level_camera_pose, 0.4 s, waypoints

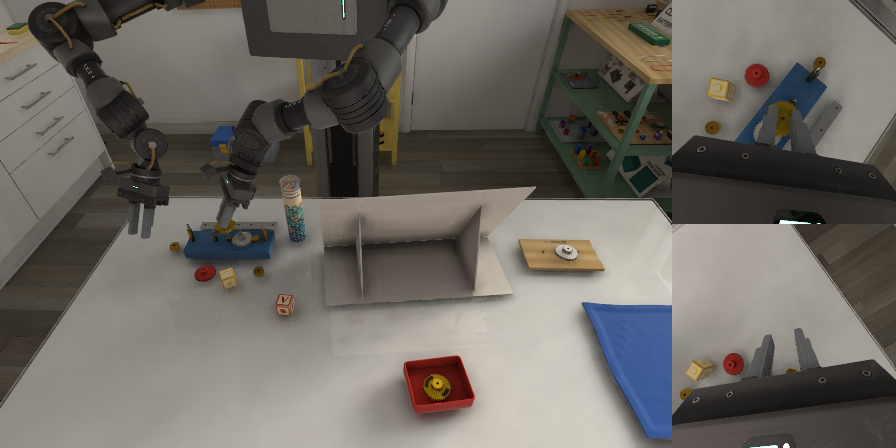R -497 643 754, -23 84 -49, -91 0 41, 29. L -311 658 803, -48 86 -20, -39 0 92, 18. Base. Camera 758, -3 65 76, 100 5 0
R376661439477584451409500541029 L422664451452586480461500592018 B500500500

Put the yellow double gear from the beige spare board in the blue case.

L422667451452586481462500592014
